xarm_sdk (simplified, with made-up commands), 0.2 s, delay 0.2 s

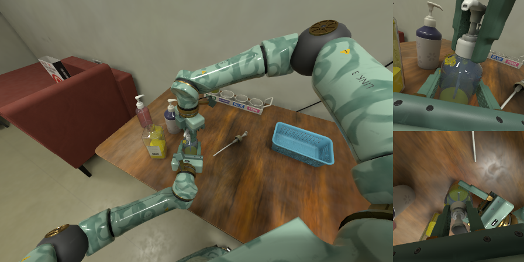R 508 -125 135, -1 0 -100, -95 -31 1, 30. L 514 -127 72, 90 -41 -12, -42 -91 -1, 61. Base. Head -20 48. Camera 167 -27 556, 63 -23 -74, -34 -94 0
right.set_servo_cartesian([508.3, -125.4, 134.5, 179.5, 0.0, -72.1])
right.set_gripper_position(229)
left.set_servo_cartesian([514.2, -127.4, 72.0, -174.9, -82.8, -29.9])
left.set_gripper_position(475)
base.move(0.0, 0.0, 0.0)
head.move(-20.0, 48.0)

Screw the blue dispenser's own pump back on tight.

right.set_servo_cartesian([509.2, -124.7, 134.0, 179.9, -0.2, -123.7])
right.set_gripper_position(168)
left.set_servo_cartesian([513.9, -128.1, 71.7, -171.9, -82.6, -32.8])
left.set_gripper_position(440)
base.move(-0.1, -0.1, 0.0)
head.move(-19.9, 47.9)
